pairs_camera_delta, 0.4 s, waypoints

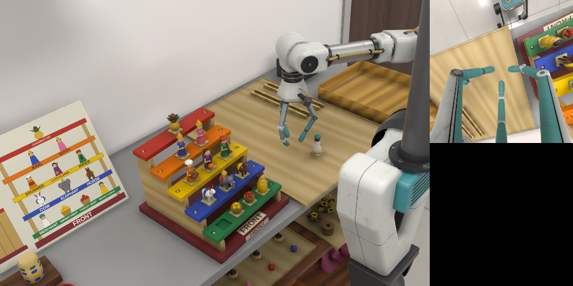R 231 -14 1485, 8 81 58, -99 -1 15, 37, tips 0 -25 199, 22 12 199, -21 13 200. Base. Camera 1028, -9 -81 -57

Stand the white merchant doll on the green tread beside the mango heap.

position x=+103 y=-33 z=+120 rotation rx=-1.7 ry=-16.4 rz=-12.7 grip=+1 thumb thumb_x=+0 thumb_y=+0 thumb_z=+0 index index_x=+0 index_y=+0 index_z=+0 middle middle_x=+0 middle_y=+0 middle_z=+0 | base forward=+0 left=+0 turn_left=+0.0
